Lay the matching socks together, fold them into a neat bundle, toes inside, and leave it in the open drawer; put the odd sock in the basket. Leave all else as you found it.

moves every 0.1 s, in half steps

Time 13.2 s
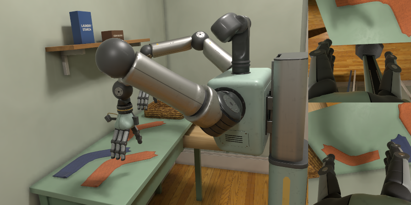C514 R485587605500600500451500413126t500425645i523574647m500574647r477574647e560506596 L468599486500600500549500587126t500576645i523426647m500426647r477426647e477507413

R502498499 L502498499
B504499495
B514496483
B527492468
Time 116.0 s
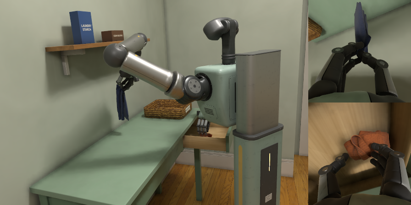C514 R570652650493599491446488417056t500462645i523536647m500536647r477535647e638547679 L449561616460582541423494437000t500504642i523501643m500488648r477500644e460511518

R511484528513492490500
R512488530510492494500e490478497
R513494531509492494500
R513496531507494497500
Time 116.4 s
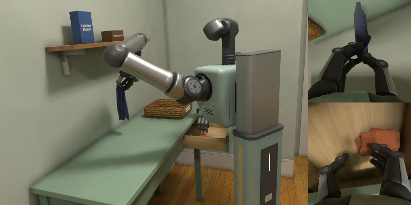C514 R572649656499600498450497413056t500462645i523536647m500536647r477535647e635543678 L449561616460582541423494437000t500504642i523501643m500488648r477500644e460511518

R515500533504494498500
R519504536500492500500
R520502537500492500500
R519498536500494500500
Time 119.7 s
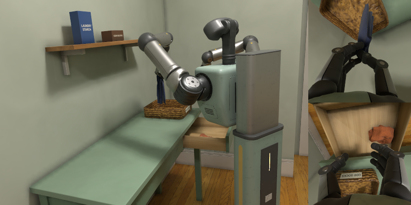C514 R579611672500600500459500409056t500462645i523536647m500536647r477535647e650518669 L509561698491583555406511468000t500504642i523501643m500488648r477500644e492502584

L550498564506508498500
L546498559504508498500
L528498536504506498500t500491496
hold
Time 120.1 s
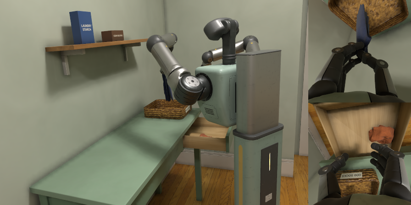C514 R579611672500600500459500409056t500462645i523536647m500536647r477535647e650518669 L517561708494582557405512472000t500504642i523501643m500487649r477500644e501505594

hold
hold
hold
Lt500491495
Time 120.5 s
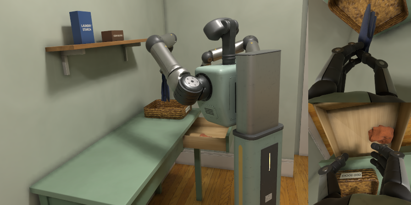C514 R579611671500600500459500409056t500462645i523536647m500536647r477535647e650518669 L517561708494582557405513472000t500503643i523501643m500487649r477500644e501505594

hold
L497498499
L497498497
hold
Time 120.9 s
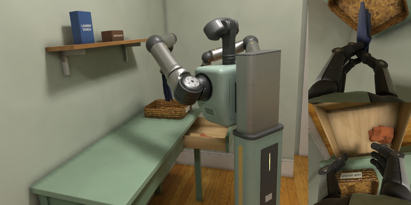C514 R579611671500600500459500409056t500462645i523536647m500536647r477535647e650518669 L517561708494582557405513472000t500503642i523501643m500487649r477500644e501505594

hold
hold
hold
hold
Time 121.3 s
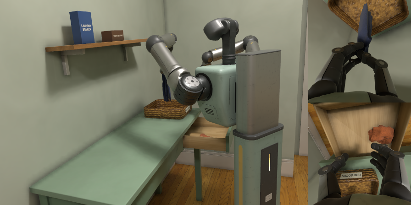C514 R579611671500600500459500409056t500462645i523536647m500536647r477535647e650518669 L517561708494582557405513472000t500503642i523501643m500487649r477500644e501505594

hold
hold
hold
hold
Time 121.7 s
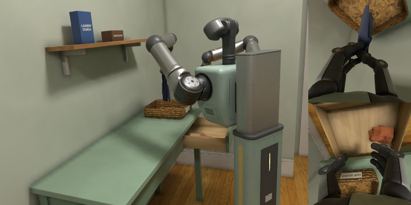C514 R579611671500600500459500409056t500462645i523536647m500536647r477535647e650518669 L517561708494582557405513472000t500503642i523501643m500487649r477500644e501505594

hold
hold
hold
hold
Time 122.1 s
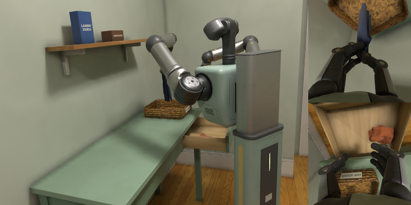C514 R579611671500600500459500409056t500462645i523536647m500536647r477535647e650518669 L517561708494582557405513472000t500503642i523501643m500487649r477500644e501505594

hold
hold
hold
hold
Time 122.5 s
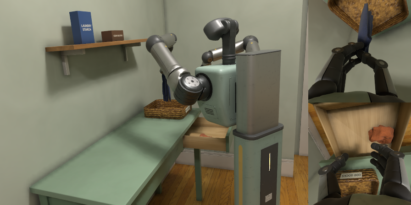C514 R579611671500600500459500409056t500462645i523536647m500536647r477535647e650518669 L517561708494582557405513472000t500503642i523501643m500487649r477500644e501505594

hold
hold
hold
hold
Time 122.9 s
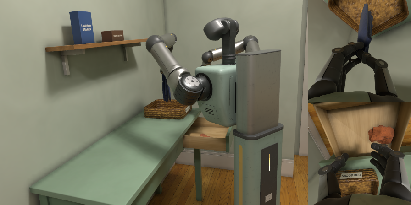C514 R579611671500600500459500409056t500462645i523536647m500536647r477535647e650518669 L517561708494582557405513472000t500503642i523501643m500487649r477500644e501505594

hold
hold
hold
hold
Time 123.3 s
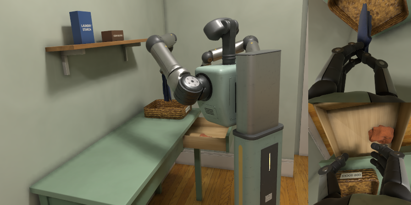C514 R579611671500600500459500409056t500462645i523536647m500536647r477535647e650518669 L517561708494582557405513472000t500503642i523501643m500487649r477500644e501505594

hold
hold
hold
hold
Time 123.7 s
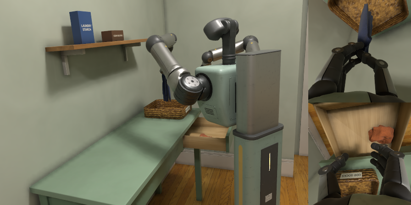C514 R579611671500600500459500409056t500462645i523536647m500536647r477535647e650518669 L517561708494582557405513472000t500503642i523501643m500487649r477500644e501505594

hold
hold
hold
hold
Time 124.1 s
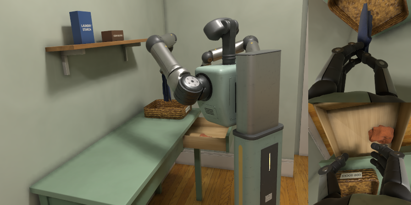C514 R579611671500600500459500409056t500462645i523536647m500536647r477535647e650518669 L517561708494582557405513472000t500503642i523501643m500487649r477500644e501505594

hold
hold
hold
hold
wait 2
